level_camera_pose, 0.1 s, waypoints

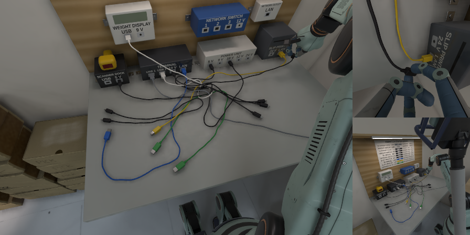R 499 449 626, 11 92 38, 30 -40 87, 18, tips 0 28 102, 12 1 145, -11 0 144. Base. Head -15 56. Camera 1371, 0 83 56, 100 0 0
R625612406511592538530460587018t500500500i500500500m500500500 B500500500 E500500

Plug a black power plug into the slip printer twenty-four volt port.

R623612409500590544508457590004i482498491m518498491 B499500500 E501499
